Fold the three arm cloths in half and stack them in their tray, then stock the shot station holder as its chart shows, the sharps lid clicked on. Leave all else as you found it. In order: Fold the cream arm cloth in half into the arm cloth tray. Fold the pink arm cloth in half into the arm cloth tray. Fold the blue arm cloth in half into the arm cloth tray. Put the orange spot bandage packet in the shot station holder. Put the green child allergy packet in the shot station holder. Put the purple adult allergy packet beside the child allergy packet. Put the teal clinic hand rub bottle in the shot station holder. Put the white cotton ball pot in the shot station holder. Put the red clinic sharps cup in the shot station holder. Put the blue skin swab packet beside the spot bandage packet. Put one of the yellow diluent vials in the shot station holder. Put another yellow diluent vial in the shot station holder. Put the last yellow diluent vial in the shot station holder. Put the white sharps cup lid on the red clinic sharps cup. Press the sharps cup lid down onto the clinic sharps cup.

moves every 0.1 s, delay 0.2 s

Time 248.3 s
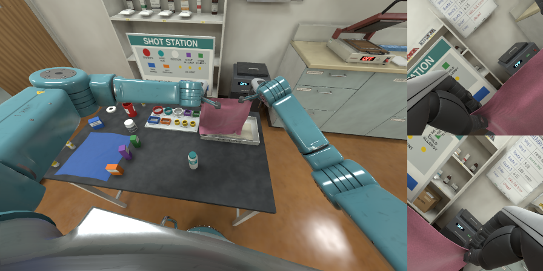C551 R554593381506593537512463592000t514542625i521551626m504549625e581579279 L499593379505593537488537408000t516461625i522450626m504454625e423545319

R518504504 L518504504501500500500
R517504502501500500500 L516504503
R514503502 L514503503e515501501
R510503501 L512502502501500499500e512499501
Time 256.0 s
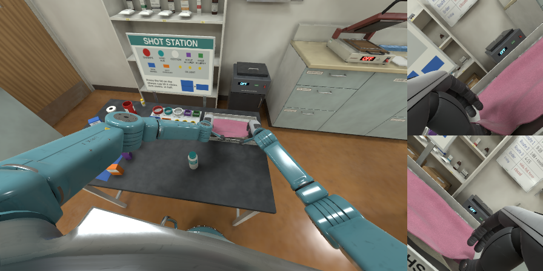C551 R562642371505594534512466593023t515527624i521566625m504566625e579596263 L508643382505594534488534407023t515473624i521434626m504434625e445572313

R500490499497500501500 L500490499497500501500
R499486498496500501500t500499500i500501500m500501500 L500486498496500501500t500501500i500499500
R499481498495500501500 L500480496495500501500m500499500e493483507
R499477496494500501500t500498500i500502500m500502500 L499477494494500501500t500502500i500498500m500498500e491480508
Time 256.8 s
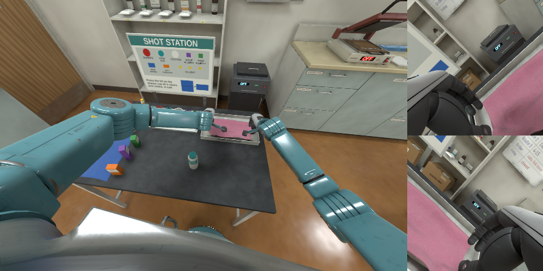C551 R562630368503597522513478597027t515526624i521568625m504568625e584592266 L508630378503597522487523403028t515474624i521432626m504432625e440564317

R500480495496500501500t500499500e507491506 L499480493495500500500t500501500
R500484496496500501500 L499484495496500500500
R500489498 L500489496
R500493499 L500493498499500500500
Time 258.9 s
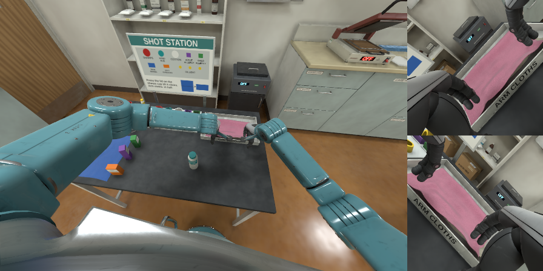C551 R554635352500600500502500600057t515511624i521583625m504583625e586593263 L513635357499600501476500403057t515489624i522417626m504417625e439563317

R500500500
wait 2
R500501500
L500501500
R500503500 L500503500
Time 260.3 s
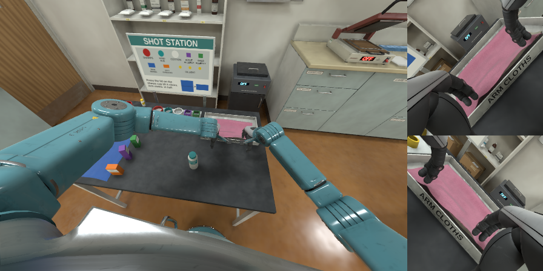C551 R553639351500600500501500600072t515503624i521590625m504591625e585594262 L513639357500600499475499403073t515497624i522409626m504409625e440565317

R500506500 L500506499
R500505500 L500506500
R500505500 L500506501
R500505500 L500505501
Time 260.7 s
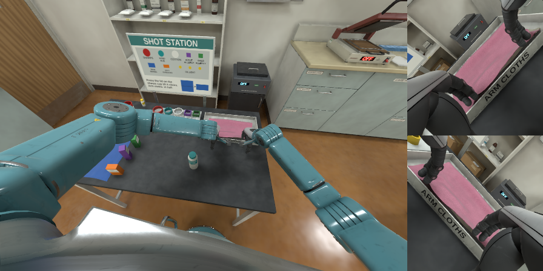C551 R553642351500600500501500600072t515503624i521590625m504591625e585595261 L513642356500600499475499403073t515497624i522409626m504409625e441566316

R500505502 L500505502
R500504503 L500504503
R501502505 L501502505
R501500506 L501501505
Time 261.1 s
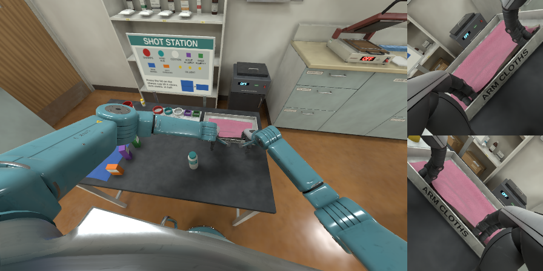C551 R553644351500600500501500600072t515503624i521590625m504591625e584595261 L513644357500600499475499403073t515497624i522409626m504409625e442567315

R501499506 L501500506
R501499506 L501499506
R501500505 L501499506
R501500505 L501500506
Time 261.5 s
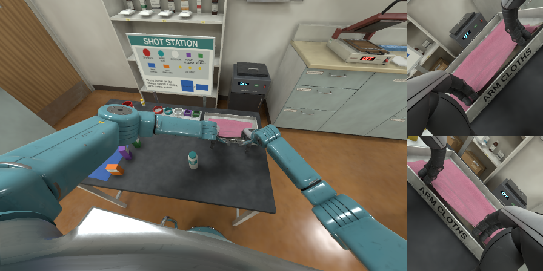C551 R553644354500600500501500600072t515503624i521590625m504591625e583594263 L513645359500600499475499403073t515497624i522409626m504409625e443568315

R500500505 L501500506
R500500505 L500500506
R500500505 L501500506
R501501505 L501500506
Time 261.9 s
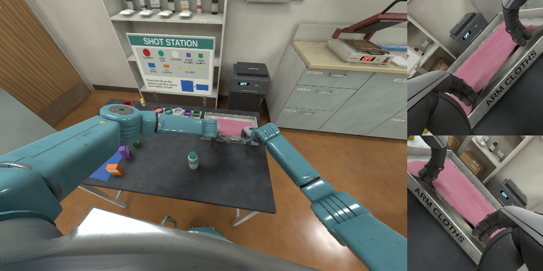C551 R554644356500600500501500600072t515503624i521590625m504591625e582594265 L514645362500600499475499403073t515497624i522409626m504409625e444568315

R501501505 L501500505
R501501505 L501500505
R501501505 L501501505
R501501504 L500501505
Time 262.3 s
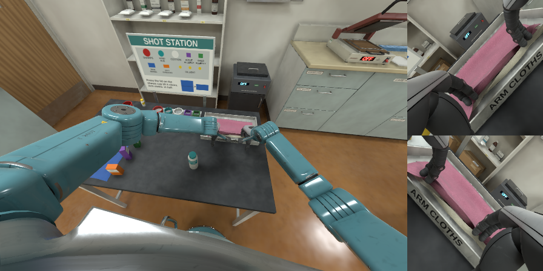C551 R554644358500600500501500600072t515503624i521590625m504591625e581593266 L514645364500600499475499403073t515497624i522409626m504409625e445567315

R500501503 L500501503
hold
hold
hold
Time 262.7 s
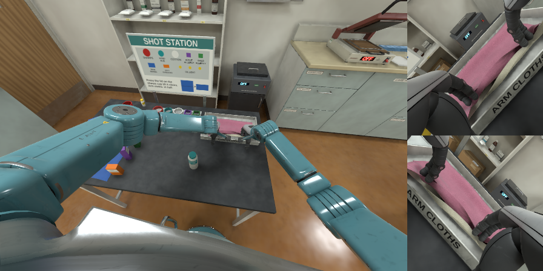C551 R554645360500600500501500600072t515503624i521590625m504591625e580592268 L514645366500600499475499403073t515497624i522409626m504409625e446568315

R501499500 L500499500
R501497500 L500497500
R500494500 L500493500e498493503
R500491499 L500491500
R500487499 L499487501
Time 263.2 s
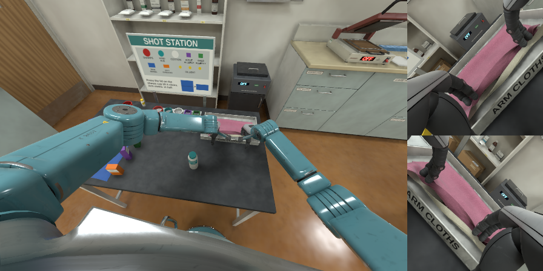C551 R554644360500600500501500600072t515503624i521590625m504591625e580592268 L515644366500600499475499403073t515497624i522409626m504409625e446567315

R500485500 L499485500t500499500i499502500m500501500
R501482500t500505500i500497500m500498500 L498481501501500500500t500495500i499501500
R503479501501501500500t500502500i500498500 L497479501502500500500t500491500i500503500m500503500
R506476502503501500500t500502500m500499500e510494501 L495476502503499500500t500497500i500503500m500504500
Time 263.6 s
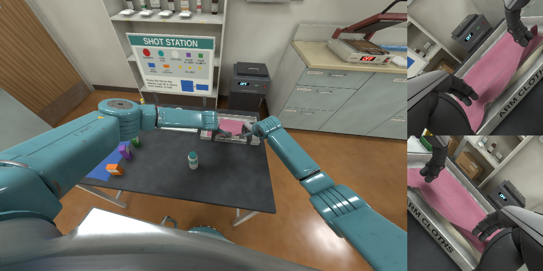C551 R554638360500600500501500600072t515503624i521590625m504591625e582591268 L514638366500600500475500403071t515496624i521410626m504410625e445564317

R507475502503502500500t500505500i500496500m500497500 L493475503503499499500t500497500i500501500m500502500
R507475502503501500500t500504500i500495500m500495500 L493475503503499499500t500493500i500504500m500503500
R507478502503501500500t500504500i500495500m500495500 L493478503502499499500t500497500m500505500e491487504
R506481502503501500500t500503500i500496500m500495500 L494481503502499500500i500504500
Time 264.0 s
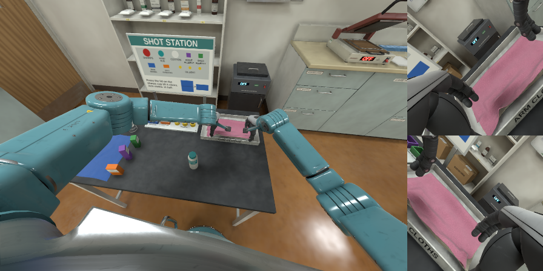C551 R556630360500600503503497600066t515507624i521588625m504589625e585589268 L512630367500600503476503403063t515491624i521412626m504413625e440560318

R505484501502501500500t500504500m500499500 L496484502502499500500t500501500i500504500m500504500
R504487501t500501500i500498500m500498500 L496487501t500497500i500501500m500500499
R503489501501501500500t500501500i500498500 L497489501501499499500t500499500i500501500m500502500
R502493501t500505500i500496500m500497500 L498493501t500499500i500501500
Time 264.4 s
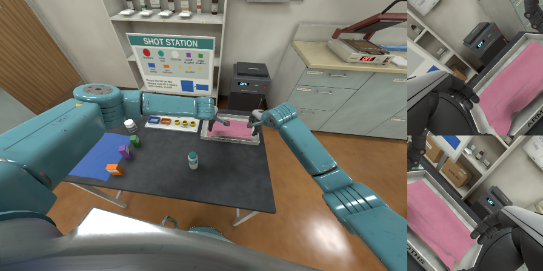C551 R559621361500600507504493600056t515512624i521582625m504583625e588588268 L510621368501600507477507403055t515488624i521417626m504418626e436555319

R501496501t500501500i500499500m500499500 L499496501501500500500t500495500i500504500m500503500
Rt500505500i500497500m500498500 Lt500499500i500500499m500501500
R500499500t500499500i500501500m500499500 Lt500502500i500501500
Lt500503500m500499500
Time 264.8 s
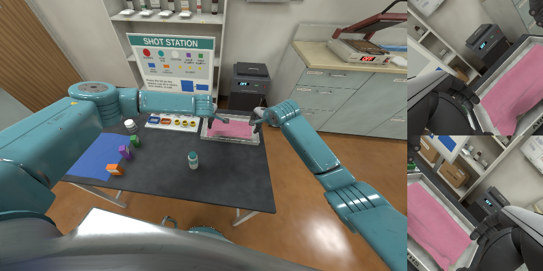C551 R560618362501600508505492600050t515515625i521579625m504581625e589587269 L509618368502600508478509403049t515484624i521420626m504420625e434554319

Ri500502500
hold
R500502501 L500501500
R500505502 L501504501m500501500
R498510504t500503500i500498500m500499500 L502509503499499500500t500498500i500502500
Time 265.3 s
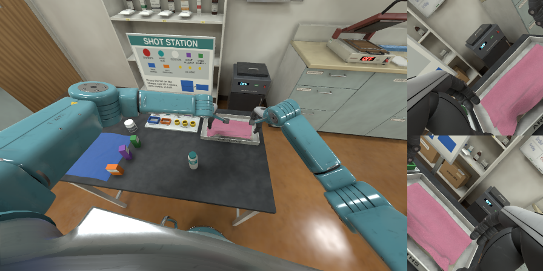C551 R560618362501600508505492600051t515514625i521580625m504580625e589587269 L509618368501600508478509403051t515486624i521420626m504419625e434554320

R498516507t500507500i500496500m500498500 L504516506t500494500i500504500m500502500
R497521509499500500500t500501500i500499500m500499500 L506521508499499500500t500499500i500501500m500501500
R497525511499501500500t500504500i500497500m500498500 L507526509t500496500i500503500m500502500
R496526512t500500499m500498500 L507526509499500500500t500499500m500502500
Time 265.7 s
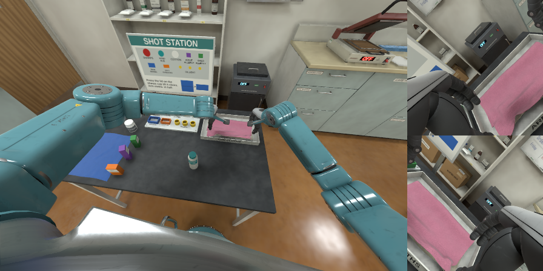C551 R559622363501600508505492600047t515517625i521578625m504579625e587587269 L510622370501600507479508403048t515484624i521422626m504421625e437556319

R497524511499500500500t500502500m500499500 L506523509499500500500t500498500m500501500e517509497
R498518508t500506499i500496499m500498499 L505517507499499500500t500494499i500505499m500502499
R498512506t500499500i500499500m500499500 L503512504t500499500i500501500m500501500
R499507503500501500500t500498500m500498500 L502507502t500501500i500499500m500502500
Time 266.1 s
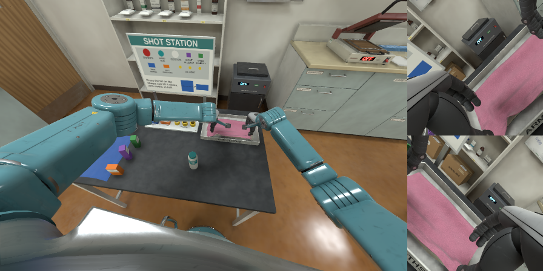C551 R558631367501600506506494600043t515519624i521576625m504577625e581587272 L512631373501600506479506402043t515482624i521424626m504422625e444561318

hold
Ri500501500
hold
hold
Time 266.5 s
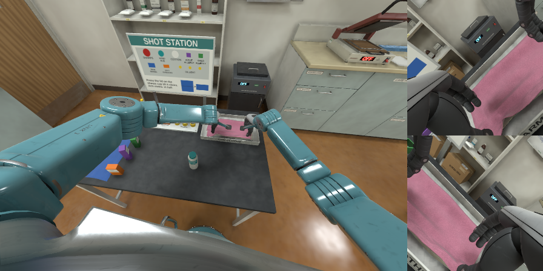C551 R557636369500600505506495600041t515519624i521575625m504575625e579587273 L514635375501600505480505402041t515481624i521425625m504425625e447563317

R500500500
R500501500 L500501500
R500502500 L500503500
R500503500 L500504500
R500504500 L501505500
R500505500 L501506500
R500506500 L501506500
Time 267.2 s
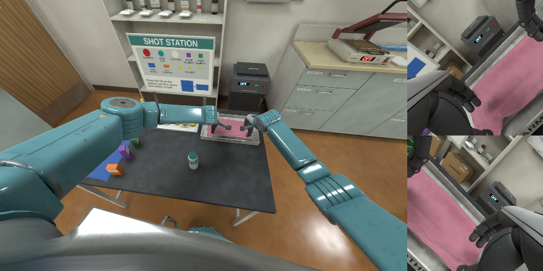C551 R557636369500600505506495600041t515519624i521575625m504575625e579587273 L514636375501600505480505402041t515481624i521425625m504425625e447563317

R500505501 L501506500
R500505501 L501506499
R500505500 L500506500
R500505500 L500506500
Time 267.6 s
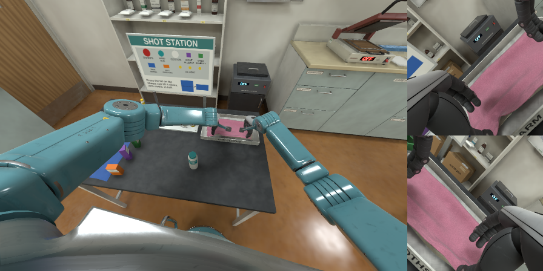C551 R557639369500600505506495600041t515519624i521575625m504575625e578587273 L514639375501600505480505402041t515481624i521425625m504425625e448565316

R499505500 L501506500
R500505500 L501506500
R500505500 L501506500
R500505500 L501506500
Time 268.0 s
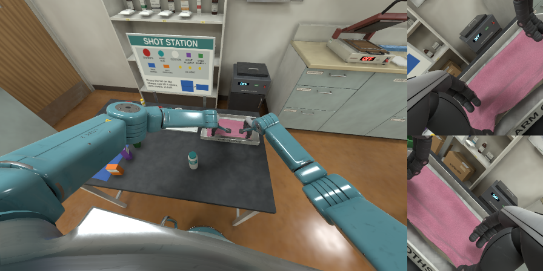C551 R557641370500600505506495600041t515519624i521575625m504575625e577588273 L514641375501600505480505402041t515481624i521425625m504425625e449566316

R500505500 L501505500
R500505501t500501500i500499500 L500505501t500499500i500501500
R501504503t500505500i500497500m500499500 L501504502t500495500i500504500m500501500
R501502505t500500501i500499500m500501500 L501503504t500493499i500505499m500502500
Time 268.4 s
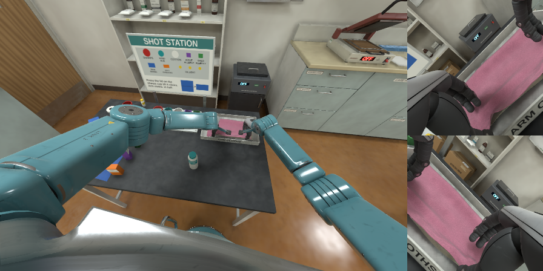C551 R557643369500600505506495600041t515519624i521575625m504575625e577588273 L515644375501600505480505402041t515481624i521425625m504425625e451568315

R501501506499500500500t500499500m500500501 L501501506501500499500t501492499i500506499m500503500
R500500505t500499500i499500500m500499500 L501500506t501492499i500506499m500504500
R500500505498500501500t500505499i500497500 L500500506501500500500m500504499
R501500506t500503500m500497500 L501499506501500500500t500495499i500504499m500504499
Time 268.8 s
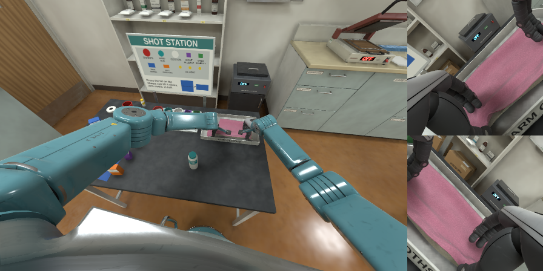C551 R558644371500600505506495600039t515520625i521574625m504575625e575586275 L515645376501600505480505402033t515476624i521429625m504426625e452568314

R501500506498500500500t500504500i500495500m500495500 L501499506502500500500i500503500m500503500
R501501506t500503500i500495500 L501499506t500497499i500503500m500503500
R501501505498500500500t500504500m500495500 L500499504t500497500
R501501503m500499500 L500499503i500502500m500502500
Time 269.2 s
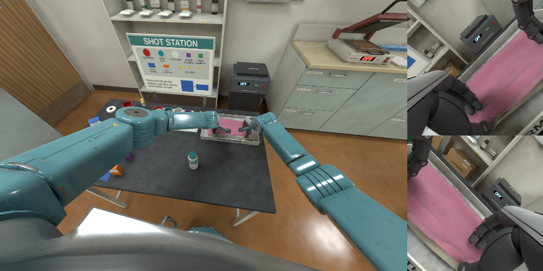C551 R558644373500600502506498600033t515523624i521570625m504572625e573583278 L515645379502600507480507402019t516468622i521436624m504432624e454569314

Rt500499500 L500499502t500498500i500502500m500502500
Rt500501500i500499500m500499500 Lm500502500
Rt500505499i500496499m500497499 Lt499501500
Rt499500500i500499500m500501500 Lt499508502i500495501m500499501
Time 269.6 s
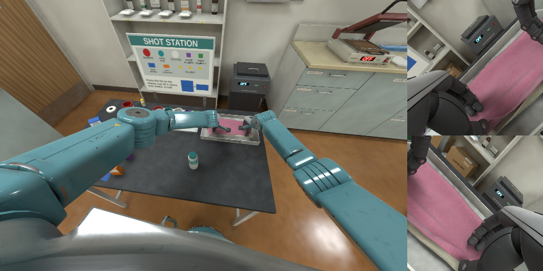C551 R558644375500600500506500600026t515526624i521567625m504569625e571581281 L515644380501600508480508402014t516465622i521438624m504434624e455568314

Rt500499500i500501500m500499500 Lm500498501
hold
Rm500499500
Ri500501500
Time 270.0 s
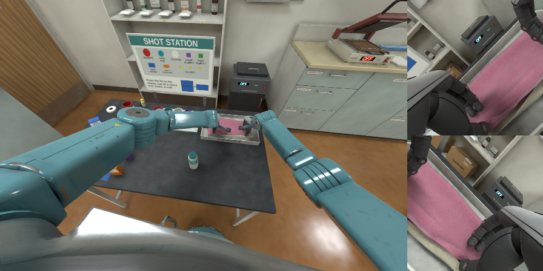C551 R558644375500600501506499600024t515527624i521565625m504568625e571581281 L515644380501600508480508402021t515471624i521435625m504434625e455568314

hold
R500502500 L500501501
hold
L500501500
hold
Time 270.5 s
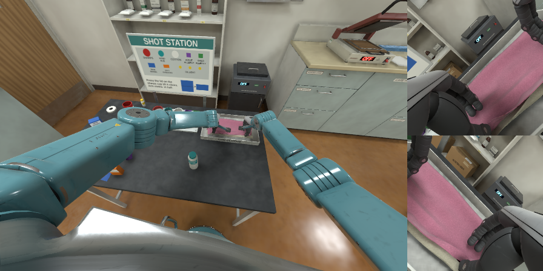C551 R558645375500600501506499600025t515527624i521567625m504567625e570581281 L515644380501600508480508402024t515473624i521434625m504433625e455569314

Rt500503500i500497500m500497500 L500500500t500496500i500503500m500504500
Rt500504500i500496500m500496500 Lt500495500i500504500m500505500
Ri500496500m500496500 Lt500495500i500504500m500505500
Rt500504500i500496500m500496500 Lt500496500i500504500m500505500
Ri500496500m500496500 Lt500496500i500504500m500505500
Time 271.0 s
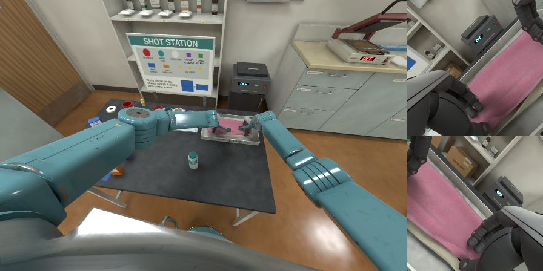C551 R558645375500600501506499600019t516529624i521564625m504564625e570581281 L515645380501600508480508402017t515469624i521437625m504437625e455569313

Rt500503500i500496500m500496500 Lt500496500i500504500m500505500
Rt499503500i500495500m500495500 Lt500496500i500504500m500505500
Rt499504500i500495500m500495500 Lt500496500i500504500m500505500
Rt500504500i500495500m500495500 Lt500496500i500505500m500505500
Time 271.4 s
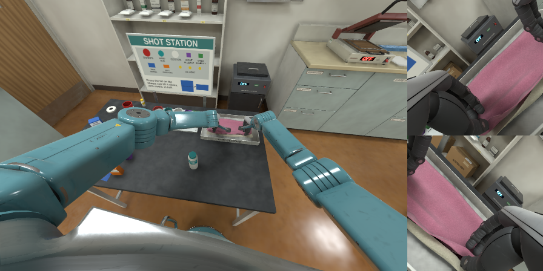C551 R558645375500600501506499600011t516533624i521559625m504559625e570581281 L515645380501600508480508402007t515464624i521442625m504443625e455569313

Rt500504500i500495500m500495500 Lt500496500i500505500m500505500
Rt500504500i500495500m500495500 Lt500495500i500505500m500506500
Rt500504500i500495499m500495500 Lt500495500i500505500
Rt500505500i500494499m500495500 Lt500494500i500506499
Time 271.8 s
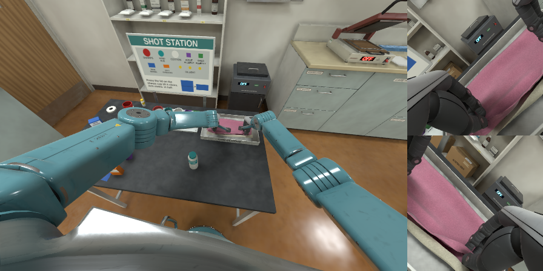C551 R558645375500600501506499600001t515537624i521553626m504553625e570581281 L515645380501600508480508402000t515460625i521447626m504450626e455569313

Rm500495499 Lt500494499
Rt500507498m500497498 Lt500495498m500503499
Rt501512496i499492497m501495497 Lt501491496i499507497m500504498
Rt501514495i498490496m501495497 Lt501488495i499509496m500505497
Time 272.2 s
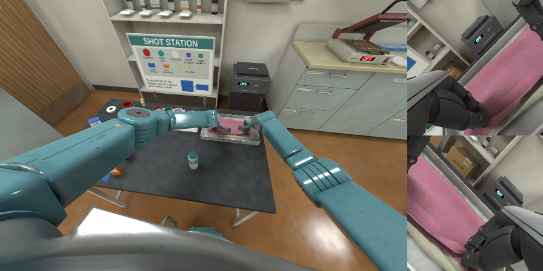C551 R558645375500600501506499600000t515537626i522551626m504550626e570581281 L515645380501600508480508402000t515459626i521449626m504452626e455569313

Li499509497
hold
hold
hold
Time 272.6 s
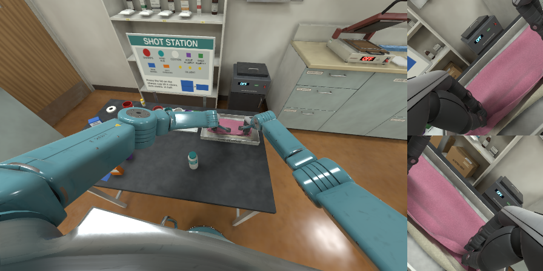C551 R558645375500600501506499600000t515537625i521550626m504549626e570581281 L515645380501600508480508402000t515458624i522450626m503454625e455569313

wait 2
R500499500501500500500 L500499500
R500498501502500500500 L500498501501500500500
R500497501502500500500 L500497502
R501496501503500500500 L500496502502500499500
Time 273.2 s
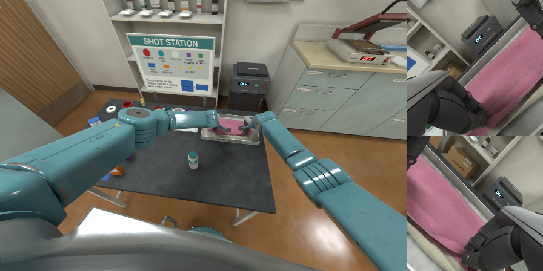C551 R558645375500600501506499600000t515537625i521550626m504549626e571581280 L515644380501600508480508402000t515458625i521450626m503454625e455569313

R501496501503500499500 L501495502502500499500
R500495502504500499500 L501495502502500499500
R499494502505500500500 L501495502502500500500
R501494502505500500500 L500495502503500500500
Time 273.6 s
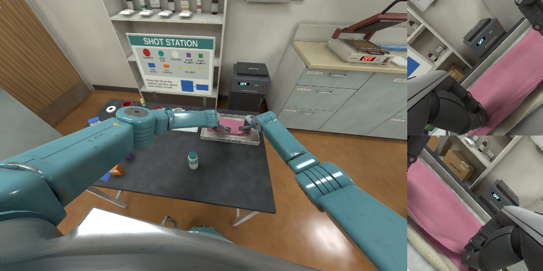C551 R559643375500600505506495600000t515537625i521550626m504549626e572582279 L516643381502599510480511403000t515458625i521450626m503454625e454568314

R501494502505500500500 L501494502503500499500
R500494503504500500500 L500495502502500499500
R500495502504500500500 L500495502502500500500
R501496501503500499500 L500496502502500500500t501499500i499500500m501496500
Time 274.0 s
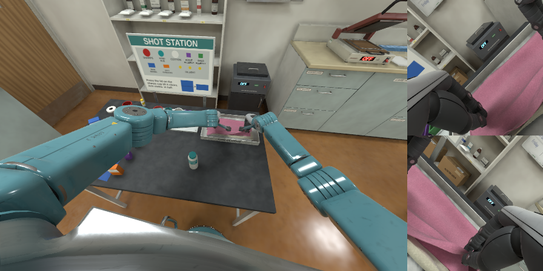C551 R559640377501599513506487599000t515537625i521550626m504549626e574585277 L516640382503599514480515403000t515458625i521450626m503454625e453568314

R501497501503500499500 L500497502
R500498501 L500498501
L500499501501500500500t501496499i500502499
R500499500 L500499500
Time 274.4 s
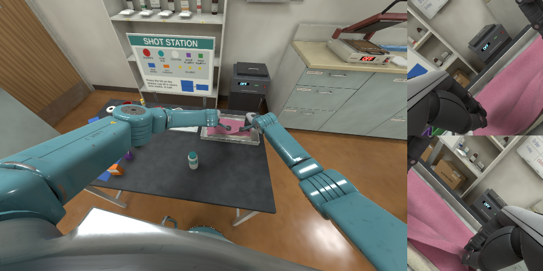C551 R559639377501599517506483598000t515537625i521550626m504549626e575586276 L516639383503599516480517403000t515459625i521449626m504450625e452567315

R500499500 Li500503499
Lt501495499m500501500
hold
Lt500497499i500503499
Lt500498499i500502499
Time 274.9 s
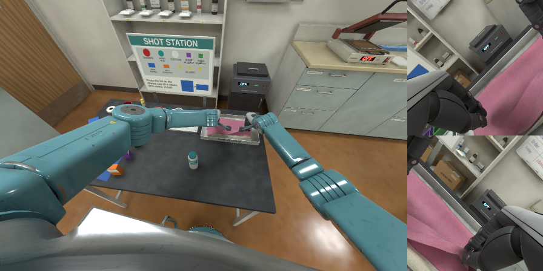C551 R559638377501599517506483598000t515537625i521550626m504549626e575586275 L516638383503598517480518404000t515458625i521448626m504450625e452567315

hold
Li500502499
Lt500496498i500503499
hold
Lm500501499
Lt501495499i499503499
Li499504499
L500500499499500500500i499503499
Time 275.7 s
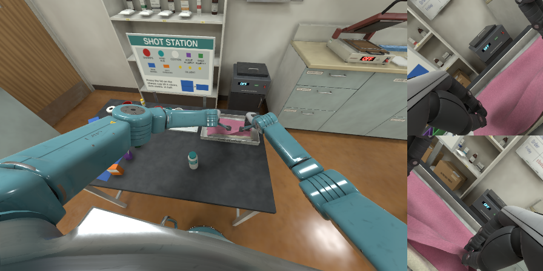C551 R559638377501599517506483598000t515537625i521550626m504549626e575586276 L516638383503598517480518404000t515458624i522449626m504450625e452567315

L499500497498500500500t500500499i500500499m500497500
L498500495496500501500t500503499i500496499m500495500
L496501491494500501500t500510500i500490500m500491501
L496501489492500501500t501504500i500496500m500496500
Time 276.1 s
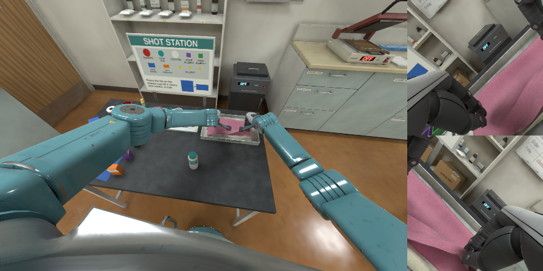C551 R559638377501599517506483598000t515537625i521550626m504549626e575586275 L516638382503599515480516403000t515458624i521448626m504449625e452567315

L496501488491500502500t501507500i500493500m500493500
L496501489492500502500i500497500
L497501491494501501500t500509500i500492500m500491500
L498501495496501501500t500513500i500488500m500488500
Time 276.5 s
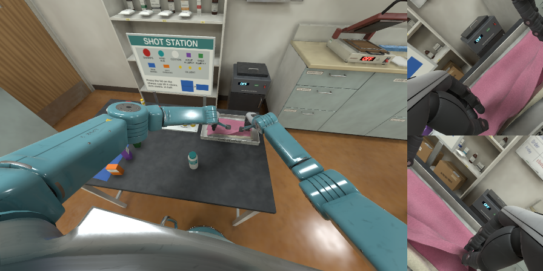C551 R559638377501599517506483598000t515537625i521550626m504549626e575586276 L514639378501600506480506402008t515465624i521441625m504442625e450566316

L499500498t500515500i500486500m500486500
Li500490500
hold
Lm500498500
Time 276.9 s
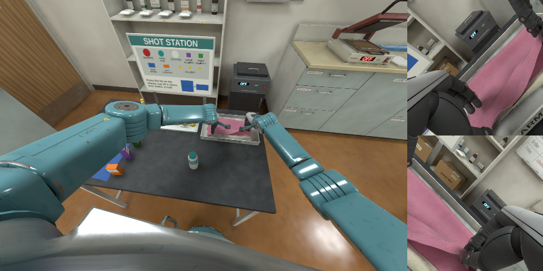C551 R559638377501599517506483598000t515537625i521550626m504549626e575586275 L513639375500600499479499402039t515480624i521426625m504426625e449565316

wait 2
L500501500
L500503500t500499500
L500505501499500500500i500501500m500501500
L500507502t500498500i500502500m500502500
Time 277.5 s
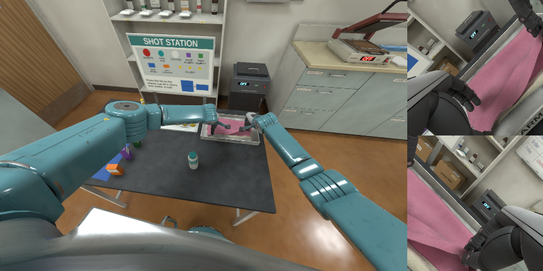C551 R559638377501599517506483598000t515537625i521550626m504549626e575586275 L513639375500600500479500402046t515484624i521423625m504423625e449565316

L500508502499499500500t500496500i500503500m500501500
L499510502499500500500t500498500i500502500m500502500
L499509503498500500500t500498500i500502500m500501500
L500508502t500494500i500504500m500503500
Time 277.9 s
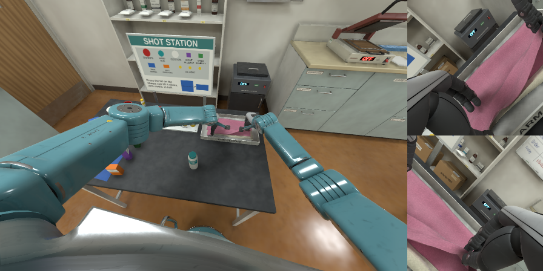C551 R559638377501599517506483598000t515537625i521550626m504549626e575586275 L513642376500600498480498402042t515482624i521425625m504424625e451567315

L501505501t500499500i500501500m500501500
L500503501t500501500i500499500
L499501501
hold
